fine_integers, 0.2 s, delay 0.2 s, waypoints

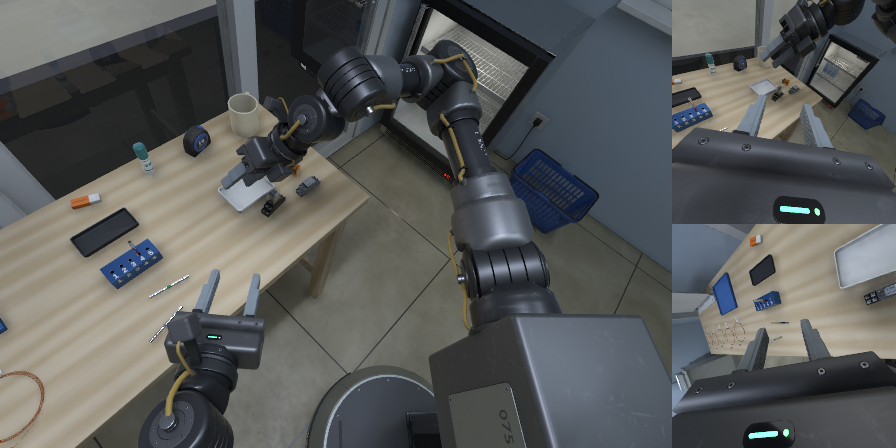R 487 -484 227, 64 7 -76, -60 -57 -56, 46. L 464 -259 281, -9 -94 -32, -100 9 2, 48. Camera 396 -64 790, -14 -51 -85, -99 3 15
48654,-48375,22744,-23563,11995,-8154,4577,46422,-25899,28149,13752,-14814,9704,4845

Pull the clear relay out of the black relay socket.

47484,-50276,17743,-23316,17027,-4614,4577,46852,-28713,28217,13676,-15159,9621,4845
